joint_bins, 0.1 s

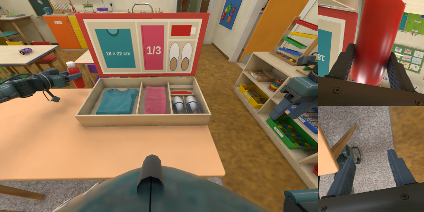R joints 98 90 -79 121 -80 106 -146, 321 -400 180, 1 1 -100, -3 -100 -1, 51. L joints 85 66 -102 73 8 17 -102, 667 400 147, 88 -41 -24, 43 90 3, 49. Torso joints 259. Base. Head -3 45. Camera 111 -4 449, 70 -4 -71, -5 -100 0

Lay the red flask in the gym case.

128 128 128 128 128 128 128 119 152 128 104 132 111 129 148 98 128 128 128 128 128 128
